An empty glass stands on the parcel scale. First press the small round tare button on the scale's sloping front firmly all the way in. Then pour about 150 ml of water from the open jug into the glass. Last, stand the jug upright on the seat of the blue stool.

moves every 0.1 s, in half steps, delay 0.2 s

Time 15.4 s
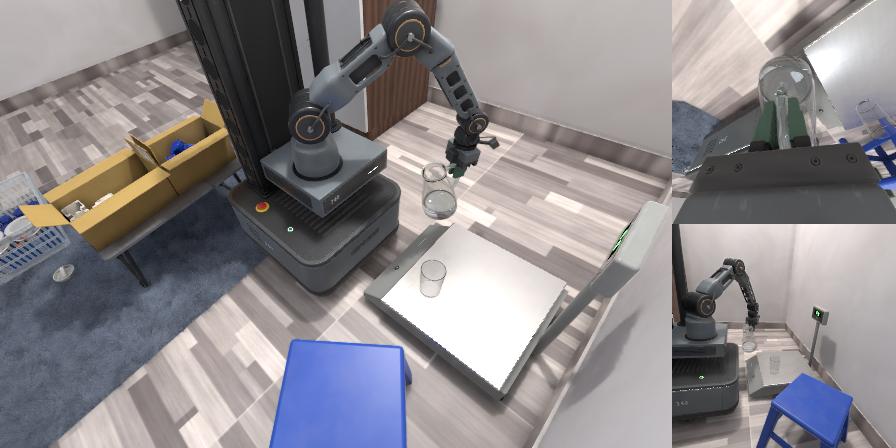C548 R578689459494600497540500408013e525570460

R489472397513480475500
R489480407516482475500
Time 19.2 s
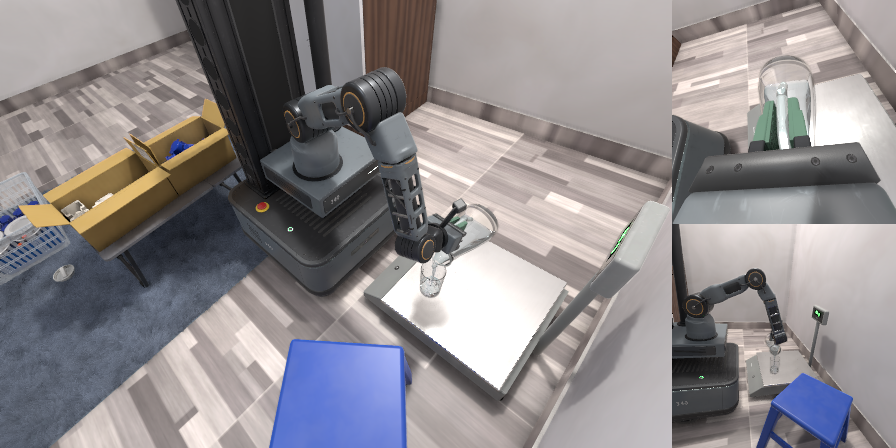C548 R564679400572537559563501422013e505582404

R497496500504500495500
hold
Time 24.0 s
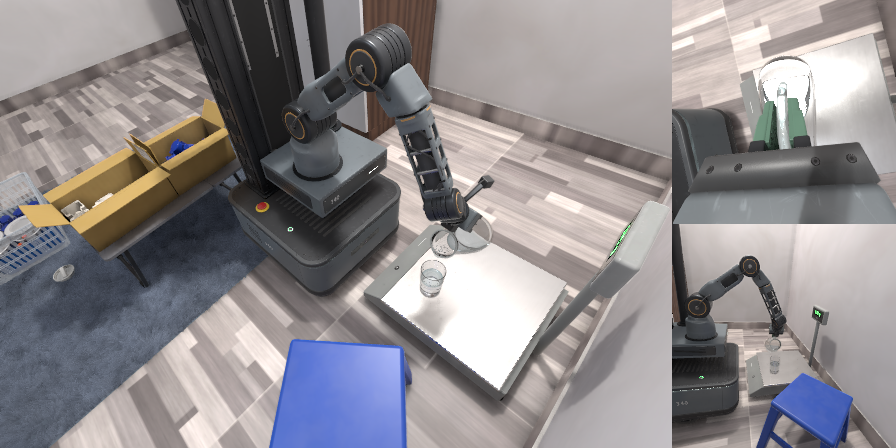C548 R570677406549577541563501422013e508567421

R472400471482500516500
R458412452481500518500
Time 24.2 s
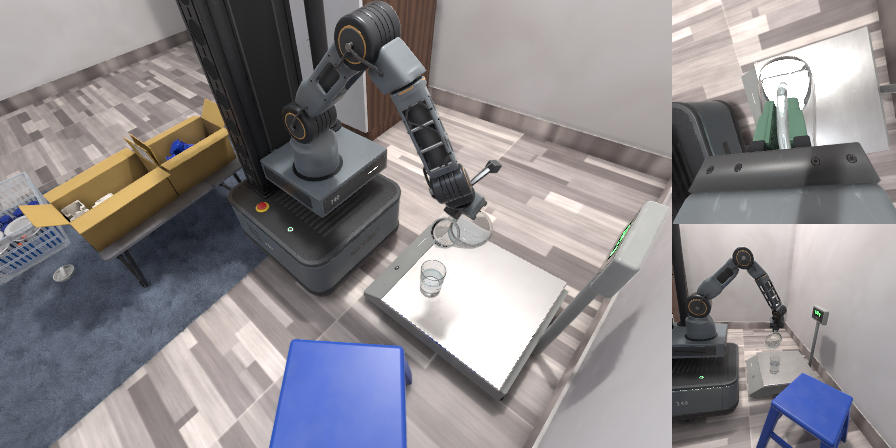C548 R569663405540585534563501422013e500557431

R443430433482500519500
R433446423483500521500
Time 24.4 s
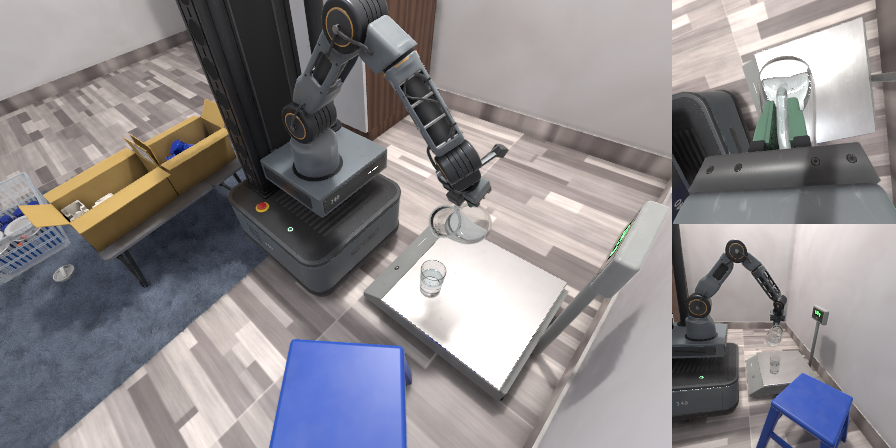C548 R566654401534590528563501422013e495553434

R428464417483500521500
R425474414484500518500
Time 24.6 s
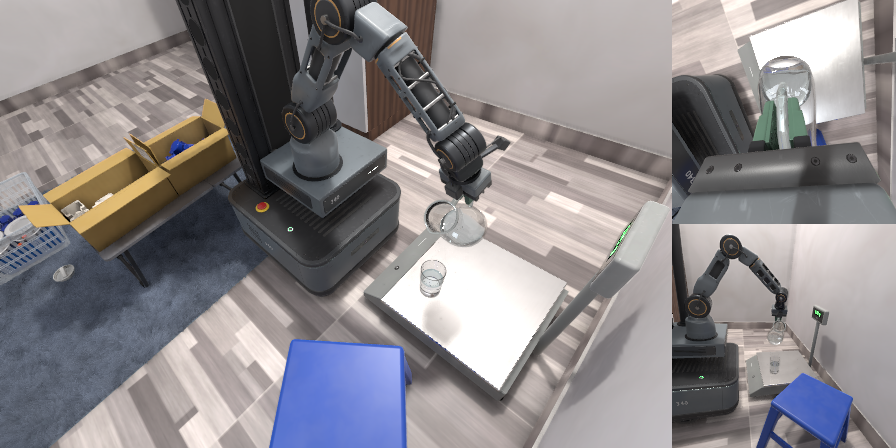C548 R560647394527594522563501422013e492551435

R423484411485500517500
R422490409485500517500
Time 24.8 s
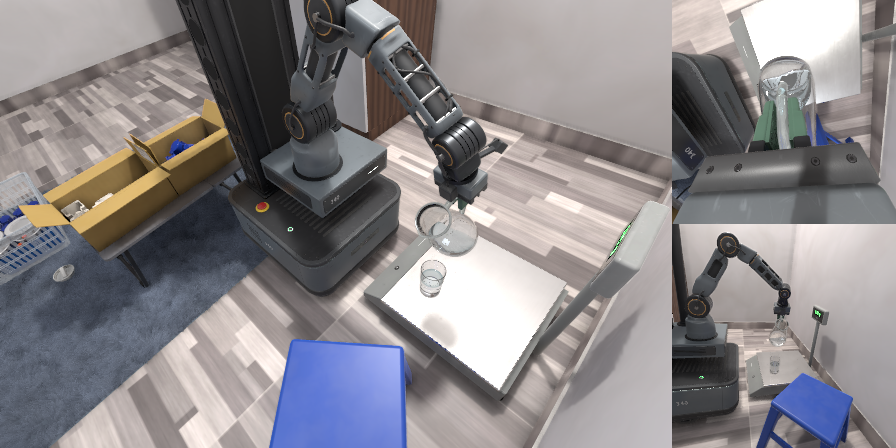C548 R555644387521596518563501422013e490551435

R423496411485500517500
R423500411487500515500
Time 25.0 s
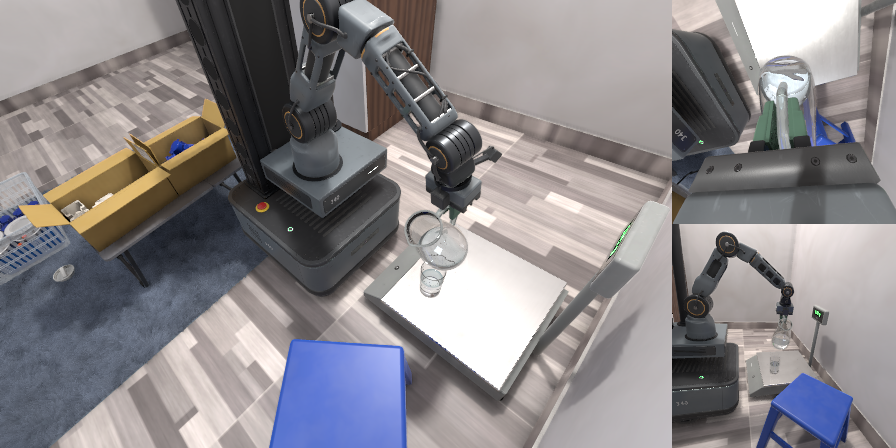C548 R545642376513599511563500422013e488551432

R423500411487502515500
R423502411487502515500
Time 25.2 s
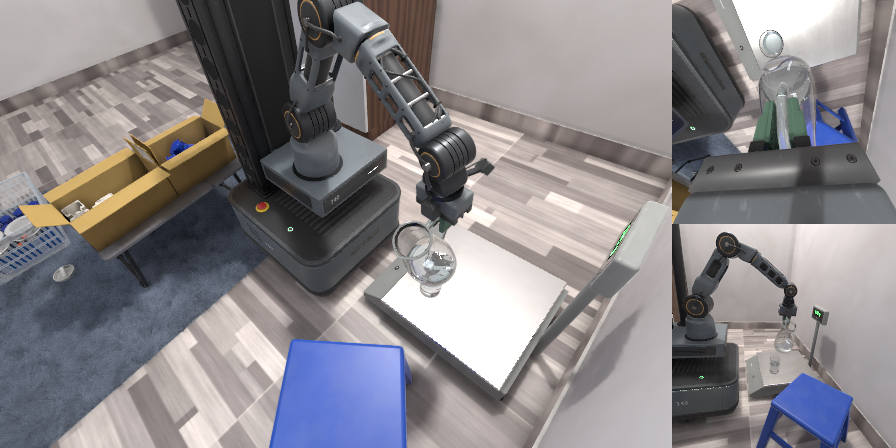C548 R538642366507600506563500422013e487552428

R423502411488500517500
R421502412488500517500
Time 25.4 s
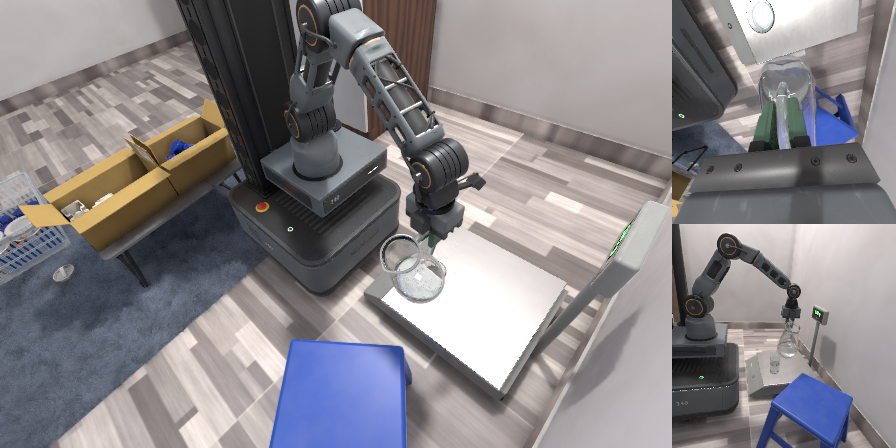C548 R530643357502600501562500422013e486554425

R420502410485500517500
R420502410485500517500
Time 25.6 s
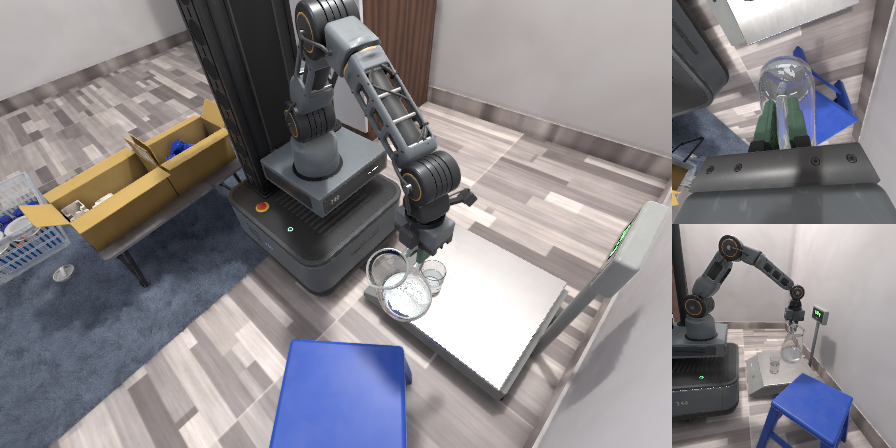C548 R523643348496600497562500422013e486556421

R421502412486500518500
R422504413488500517500
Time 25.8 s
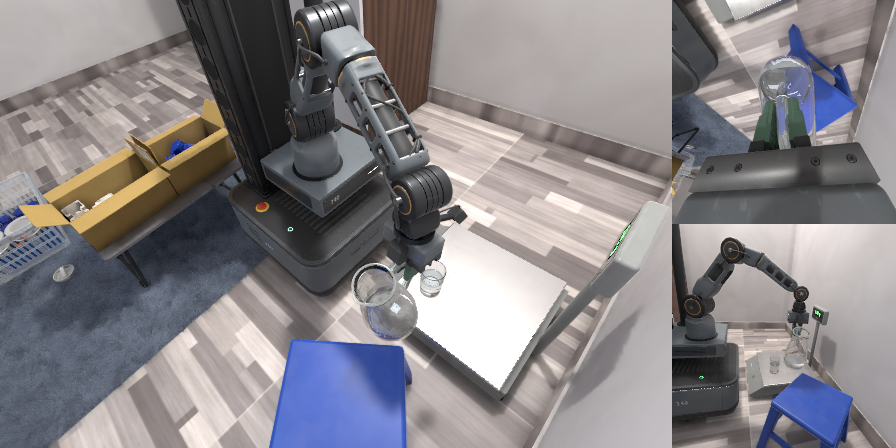C548 R515644339491599492562499422013e485559416

R427510420487500515500
R435518429488500514500
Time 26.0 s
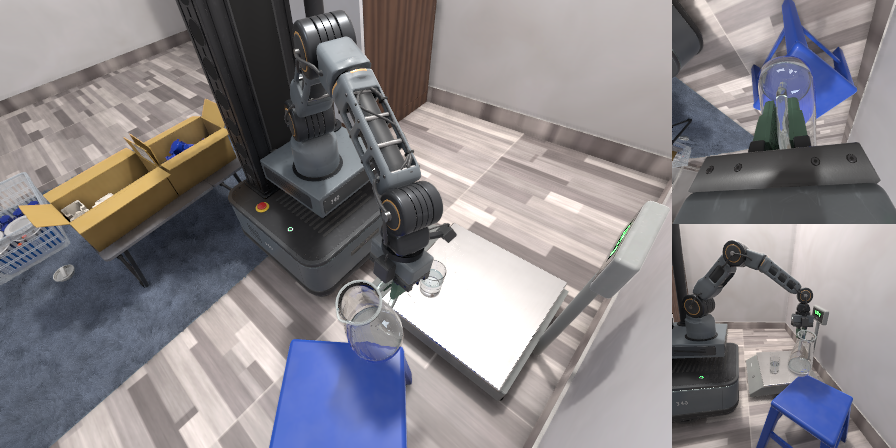C548 R507644329485598487562500422013e484562411

R447530445491500512500
R461540462493500511500
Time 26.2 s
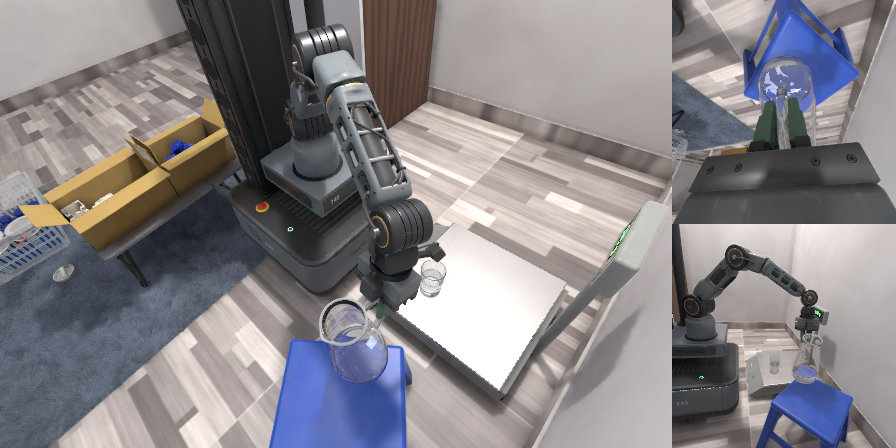C548 R502645323481597484562499422013e483564409

R473542478
R485536491
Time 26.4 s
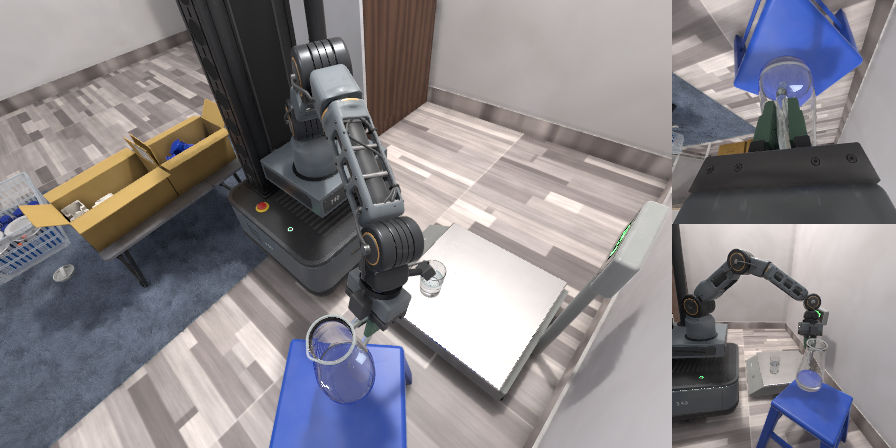C548 R496649315477596481562499422013e482569404

R493522498
hold
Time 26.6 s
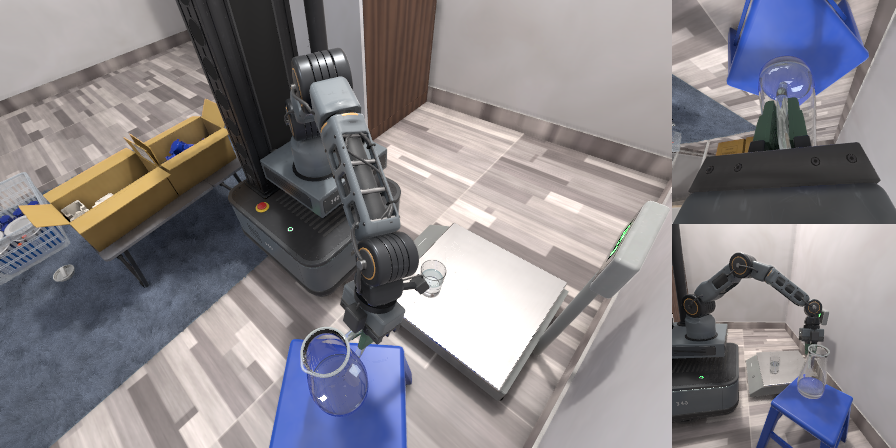C548 R494654313476595480562500422013e482571402

hold
hold
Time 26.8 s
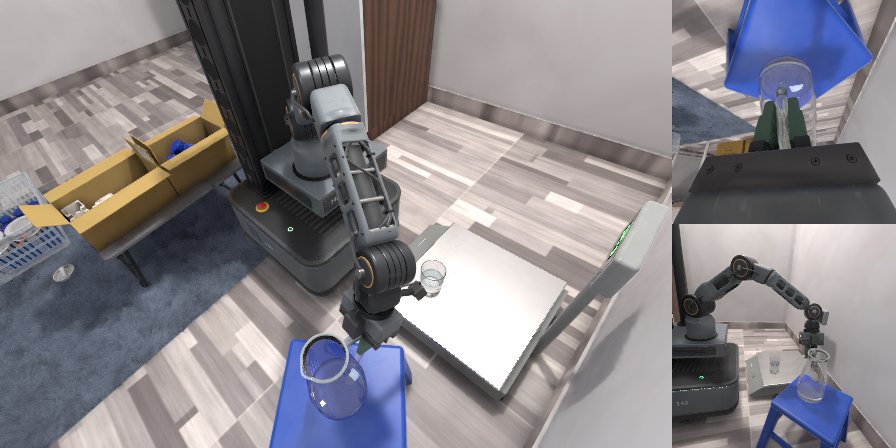C548 R494656313476595481562500422013e482572401

R497498502496500505500
R497502502495500506500
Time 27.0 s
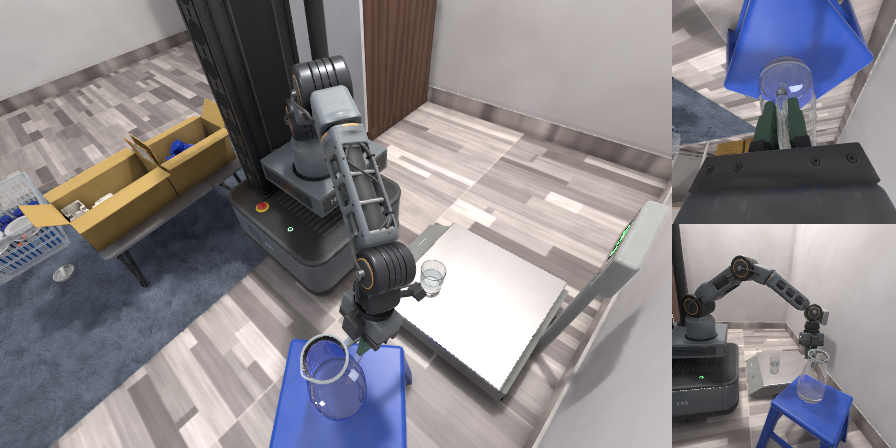C548 R494656313476595481562500422013e482572401

R498506504
R500506503
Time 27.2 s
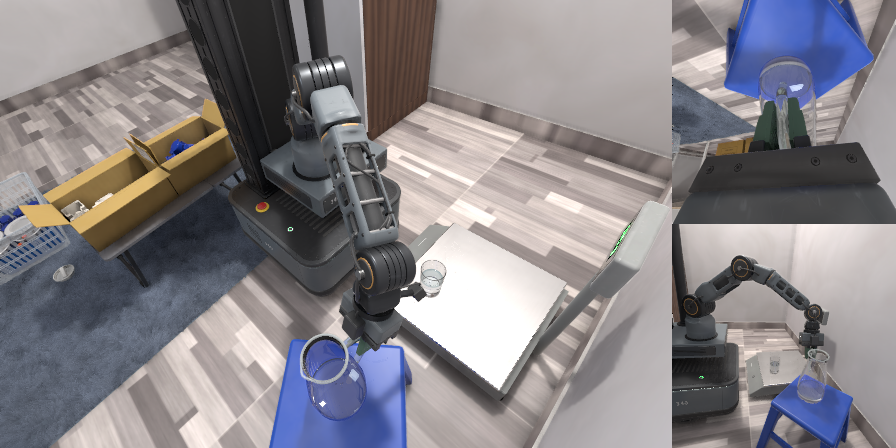C548 R493656313475595480562500422013e482572401

R498506501497500502500
R498506501
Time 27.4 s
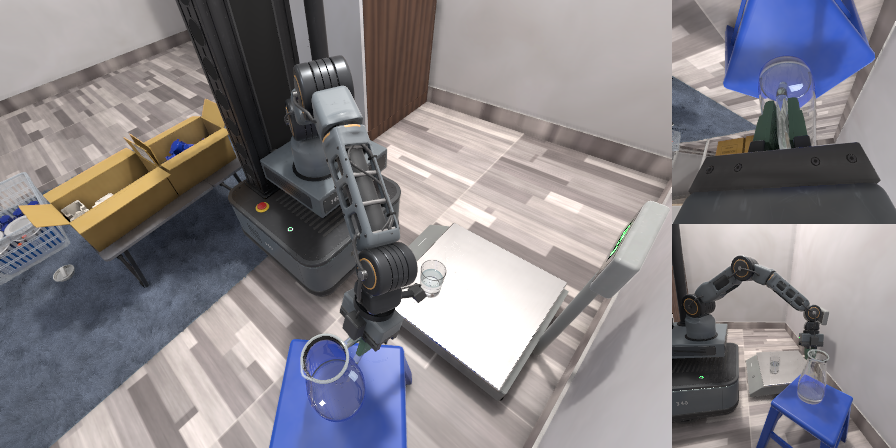C548 R493657313474594479562500422013e483572401

R498506504
R498508504498498504500
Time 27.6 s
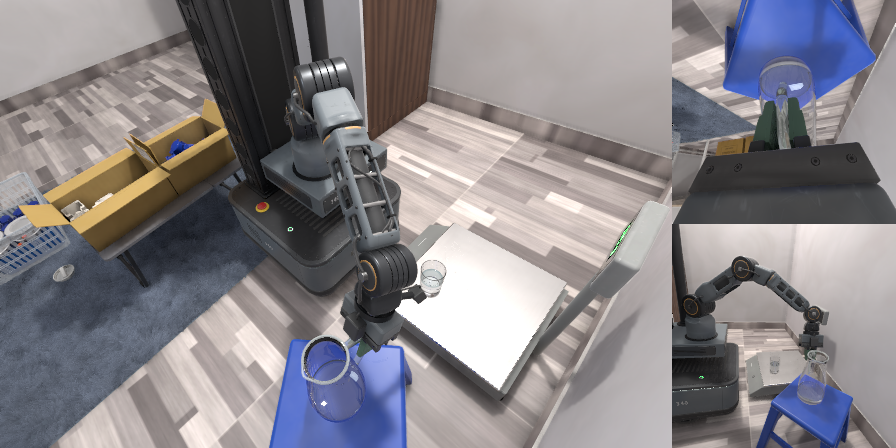C548 R493658313474594479562499422013e483573401

R497508502
R498508501497500502500
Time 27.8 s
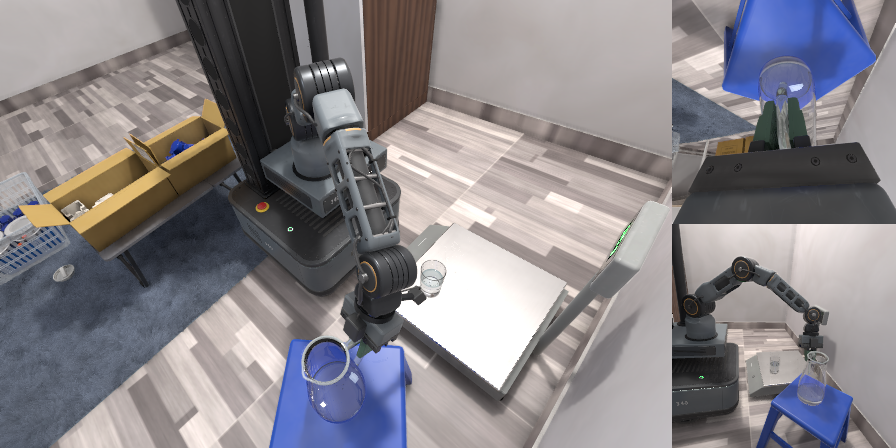C548 R494659313474594479562499422013e483573400

R498496504
hold
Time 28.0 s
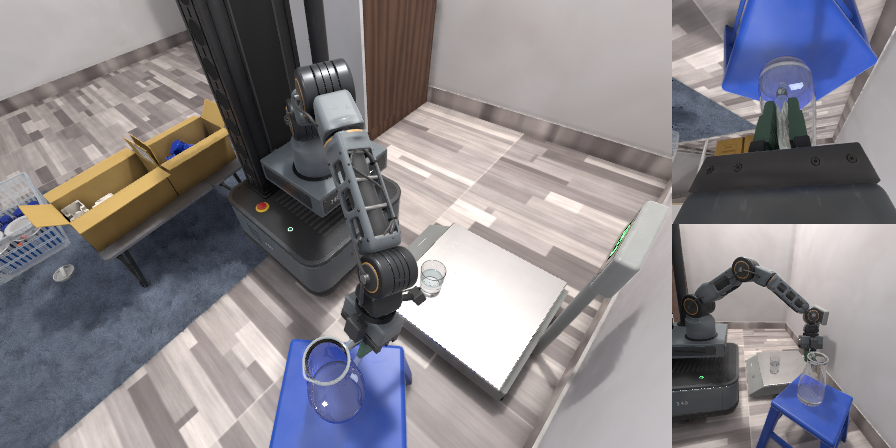C548 R494660313473594478563500422013e483573400

hold
hold
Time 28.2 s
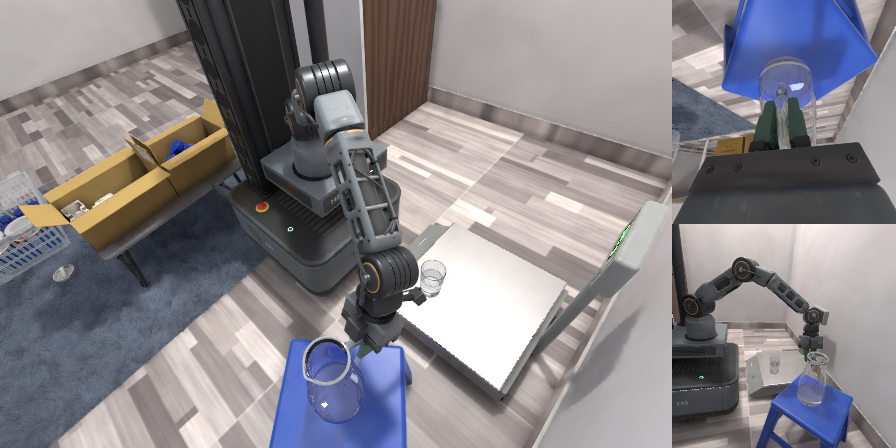C548 R494660313473594478562500422013e483573401

hold
hold
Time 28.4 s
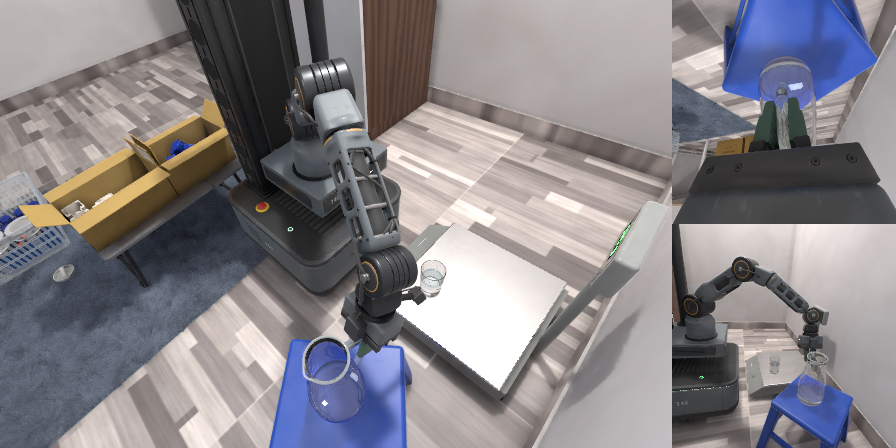C548 R494660313473594479562500422013e483573400

R497502500500500500540
R497502500500500500540
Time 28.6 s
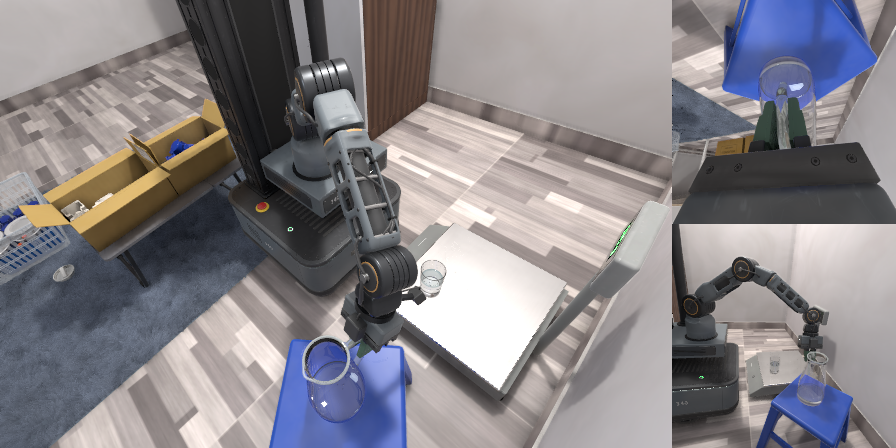C548 R493660313473594479562500422013e483573400

R498504501498500501540
R498504504498500501540
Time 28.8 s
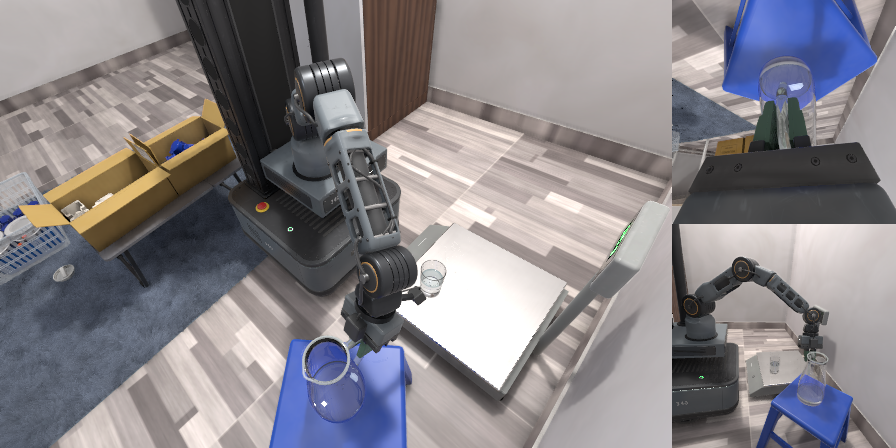C548 R493660313474594479562500422013e483574400

R498504504498500501540
R498498504499500498540
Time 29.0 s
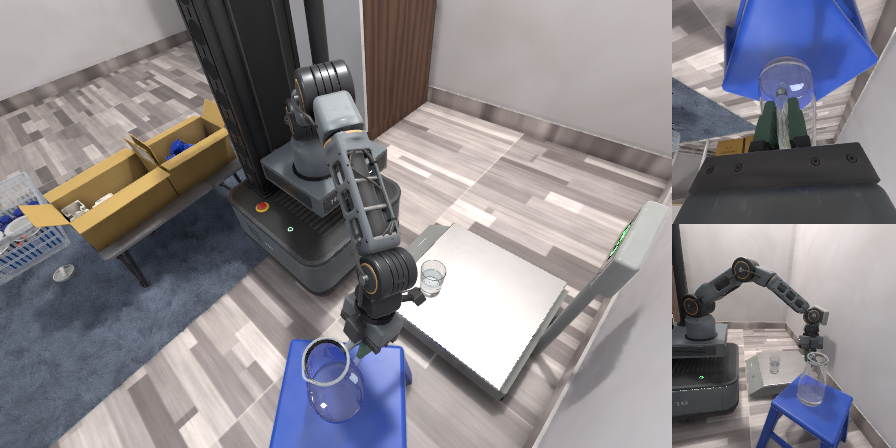C548 R493660313473594479562500422013e483574400

R501484504499498498540
R501466504500500500540
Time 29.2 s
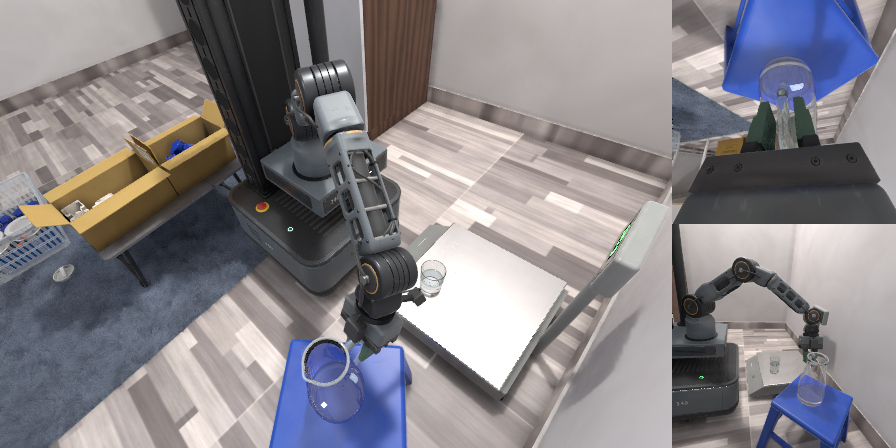C548 R493660313473594479562500422034e483573400

R502446506500500500540
R503432508500500500537
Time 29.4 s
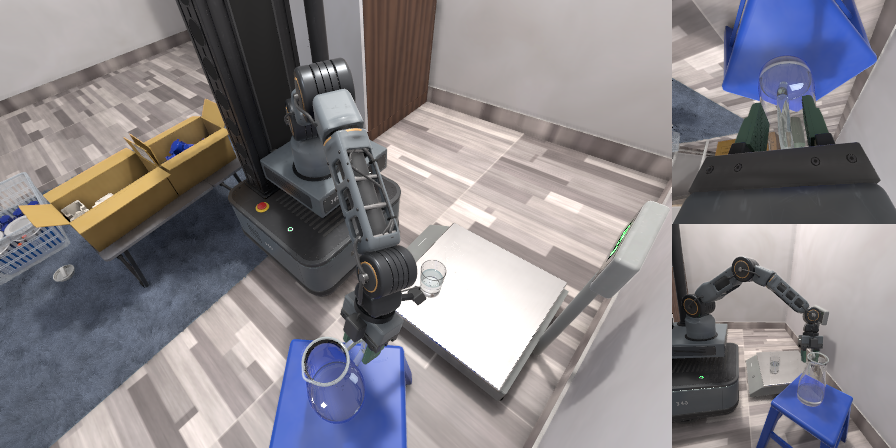C548 R494658313474594478563500422052e483572401

R505430509
R505436509
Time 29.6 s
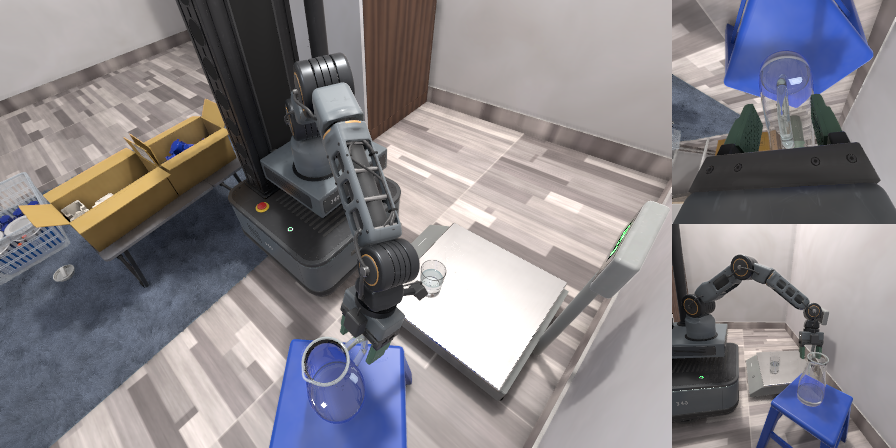C548 R494653313473594479562500422066e483571402

R502448506
R501464504
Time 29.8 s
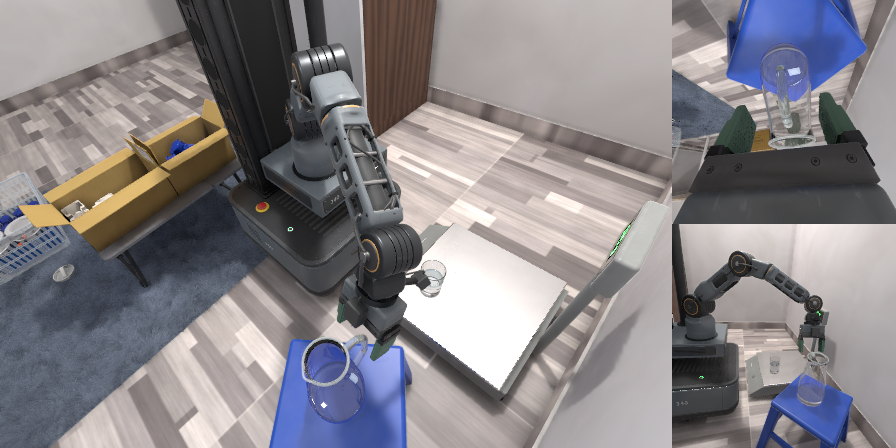C548 R495644314473594478562500422088e482567406

R498482504
hold
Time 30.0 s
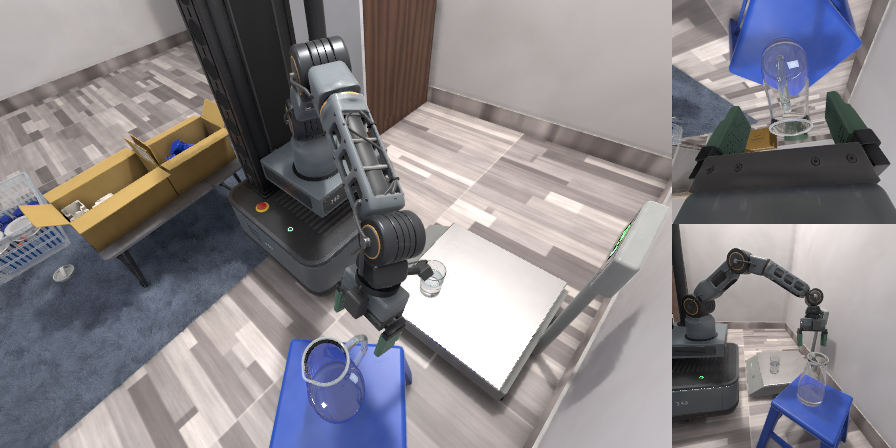C548 R495639315473594479562500422094e482566407

hold
hold
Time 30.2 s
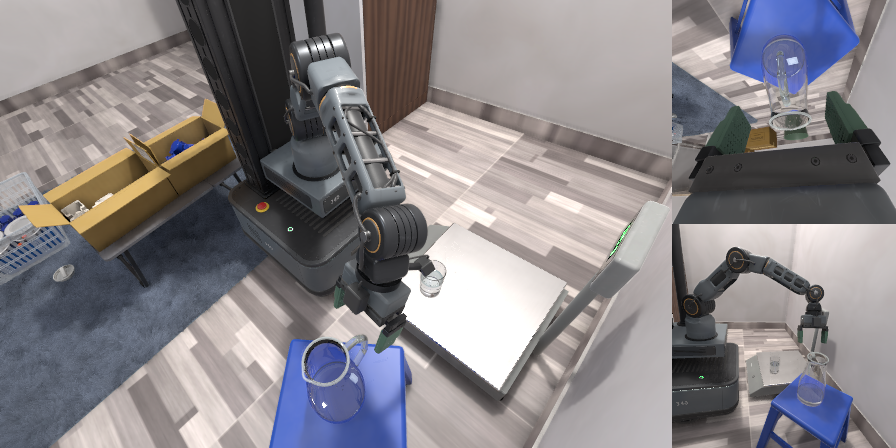C548 R495637315473594479562500422094e482565407

hold
hold
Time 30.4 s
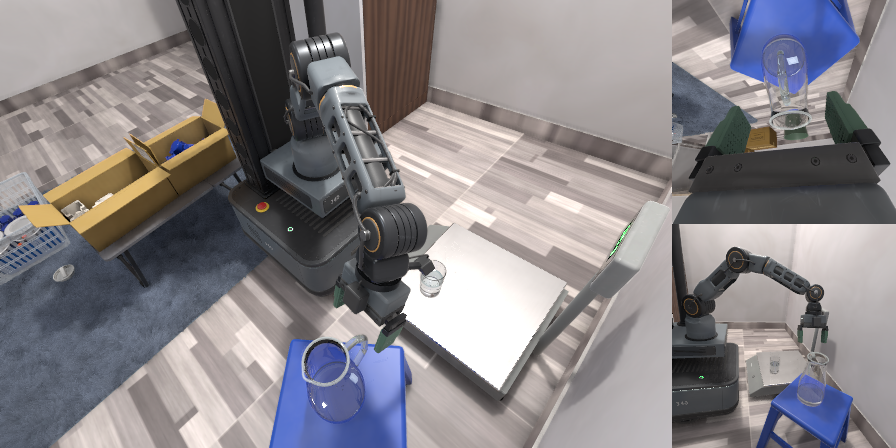C548 R495637315473594479562500422094e482565407

hold
R497502502
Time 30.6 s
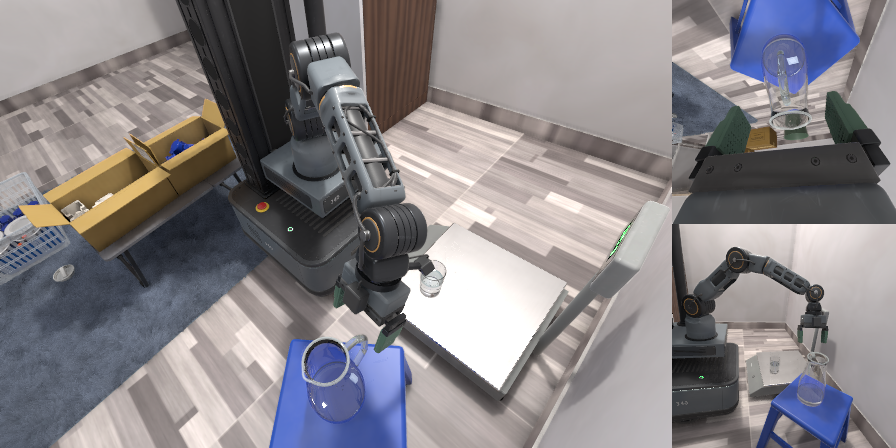C548 R495637315473594479562500422094e482565407

hold
hold
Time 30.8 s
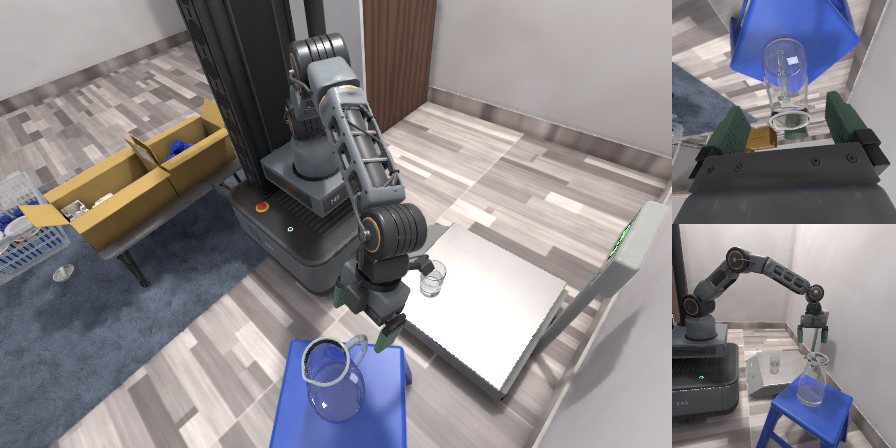C548 R495637315473594479562500422094e482565407

R500502503
hold
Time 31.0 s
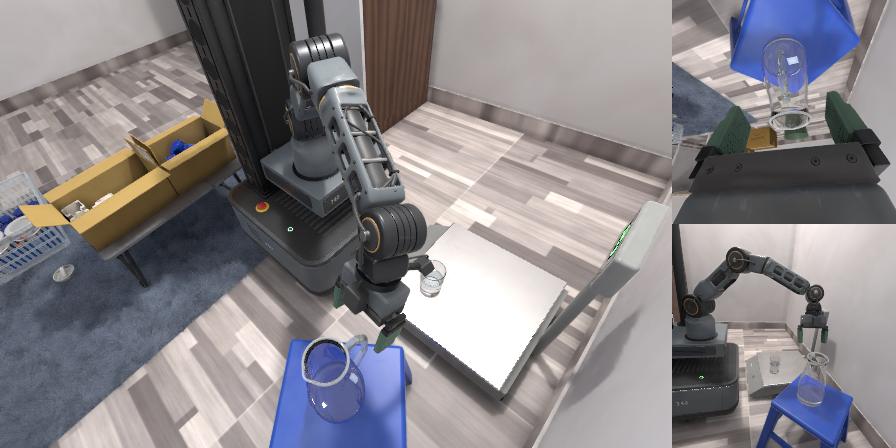C548 R495637315473594479562500422094e482565407

hold
hold
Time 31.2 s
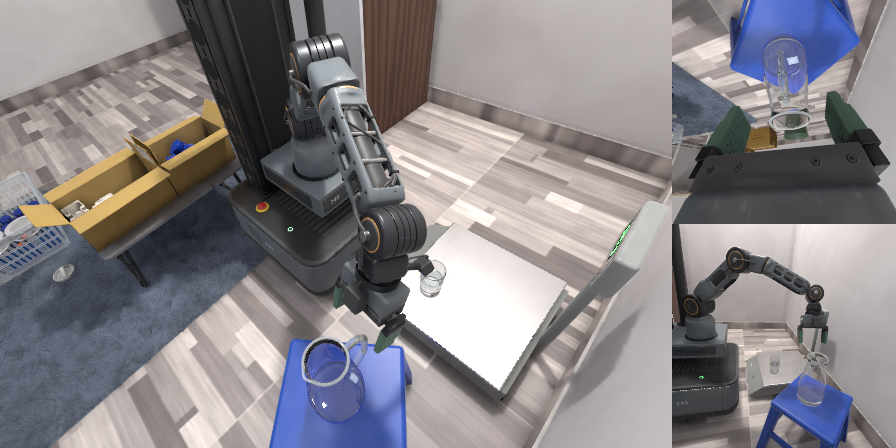C548 R495638315473594479562500422094e482565407

hold
hold
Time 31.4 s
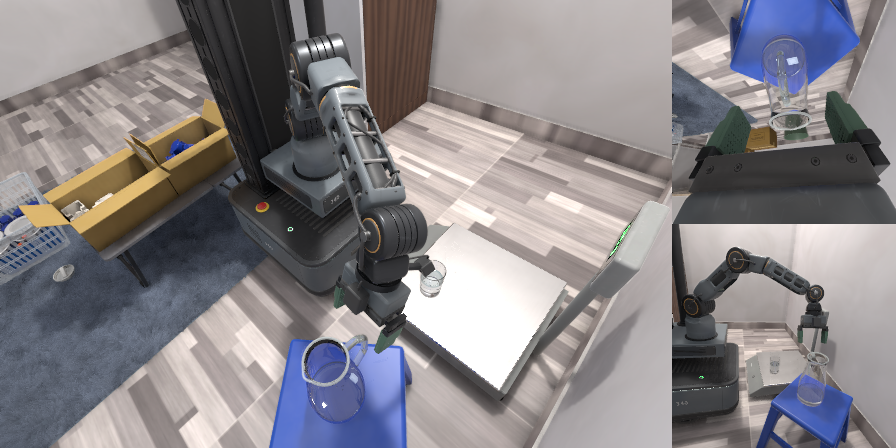C548 R495638315473594479562500422094e482565407

hold
hold
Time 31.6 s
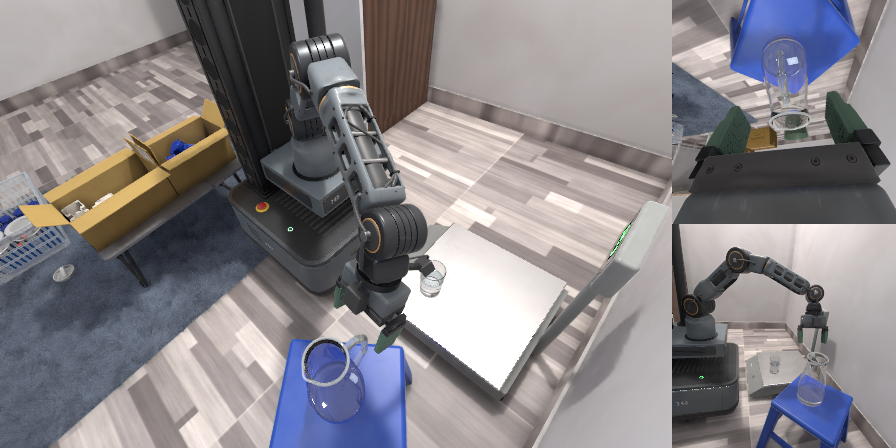C548 R495638315473594479562500422094e482565407

hold
hold
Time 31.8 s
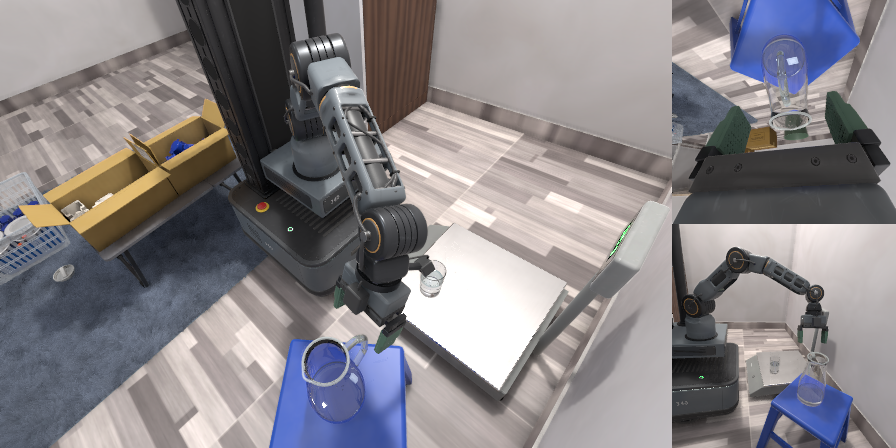C548 R495638315473594479562500422094e482565407

hold
hold
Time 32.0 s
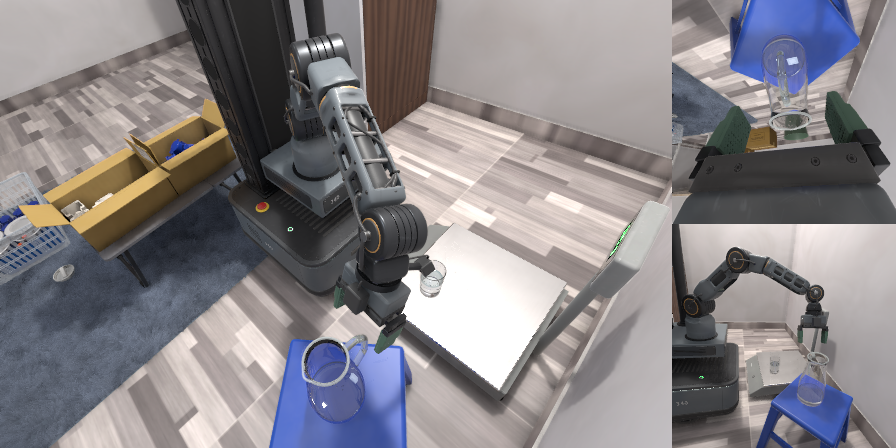C548 R495638315473594479562500422094e482565407

hold
hold
